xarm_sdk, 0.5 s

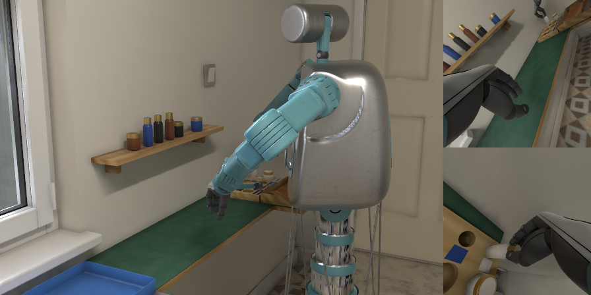R 388 -628 110, -16 -29 -94, 87 -49 0, 14, tips 15 29 124, 21 56 125, 4 60 126. L 344 199 143, 15 -21 -97, -56 79 -26, 26, tips 15 -27 124, 21 -67 125, 4 -68 125. Base. Camera -33 1699 678, 23 -95 -21, -97 -23 -1
right.set_servo_cartesian([387.6, -628.5, 109.7, -179.9, 19.3, 60.5])
right.set_gripper_position(127)
right.move_thumb(14.9, 28.5, 124.2)
right.move_index(21.2, 55.5, 125.2)
right.move_middle(3.7, 60.2, 125.5)
left.set_servo_cartesian([343.8, 198.8, 142.8, -165.1, 0.1, -144.4])
left.set_gripper_position(229)
left.move_thumb(15.2, -26.5, 123.8)
left.move_index(20.8, -67.1, 125.0)
left.move_middle(4.3, -67.7, 125.3)
base.move(0.0, 0.0, 0.0)

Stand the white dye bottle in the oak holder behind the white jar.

right.set_servo_cartesian([387.6, -628.7, 98.6, -180.0, 19.3, 60.5])
right.set_gripper_position(1)
right.move_thumb(14.5, 41.9, 120.3)
right.move_index(20.6, 49.6, 123.1)
right.move_middle(4.4, 52.4, 121.9)
left.set_servo_cartesian([343.7, 198.7, 142.5, -165.1, 0.1, -144.4])
left.set_gripper_position(233)
left.move_thumb(15.1, -26.4, 123.9)
left.move_index(20.8, -67.4, 125.3)
left.move_middle(4.3, -67.2, 125.3)
base.move(-0.1, -0.2, 0.0)
